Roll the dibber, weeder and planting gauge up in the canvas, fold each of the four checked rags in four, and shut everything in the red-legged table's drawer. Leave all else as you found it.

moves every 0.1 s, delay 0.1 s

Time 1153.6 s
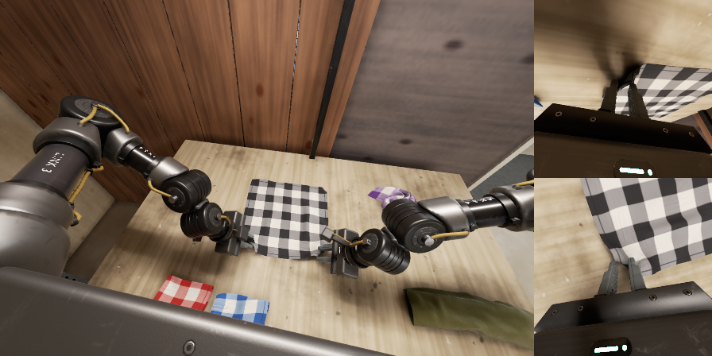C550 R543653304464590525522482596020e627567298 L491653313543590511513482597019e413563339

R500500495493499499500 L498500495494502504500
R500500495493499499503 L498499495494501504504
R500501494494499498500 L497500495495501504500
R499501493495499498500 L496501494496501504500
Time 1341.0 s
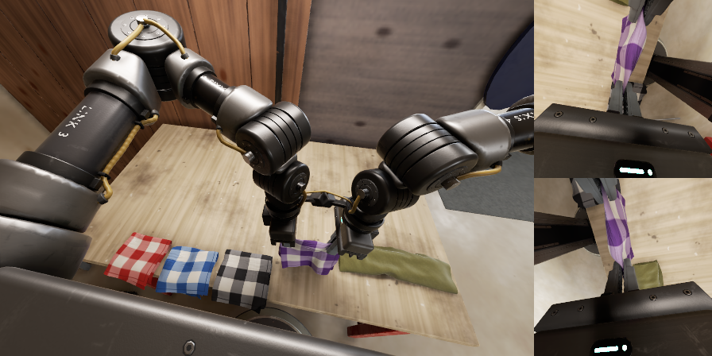C550 R541619294483598492517510598005e611535309 L517619298512598487482489402004e460532340

L500500499
R500499499
hold
hold
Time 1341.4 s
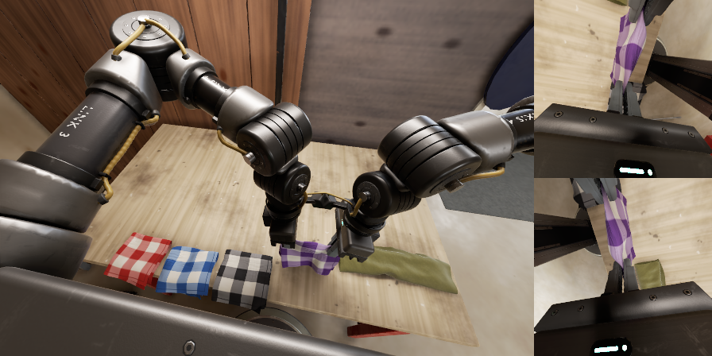C550 R541619294483598492517511598005e610534309 L517619298512598487481489402004e460532340

B496500500
B485500500
B469500500
B457500500
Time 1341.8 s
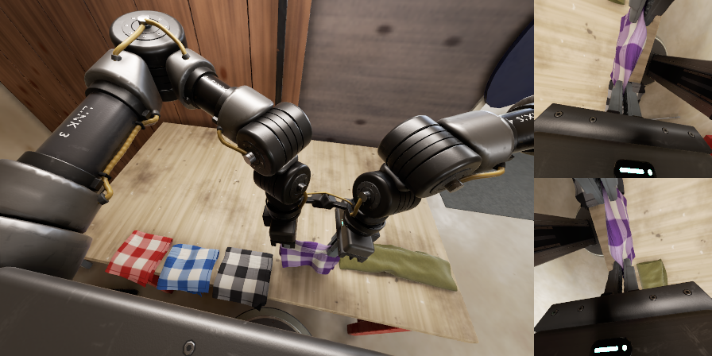C550 R541619293483598491517511598005e610534306 L516619297512598486481488402004e459532337

B455500500
B462500500
R500501502 B477500500
hold
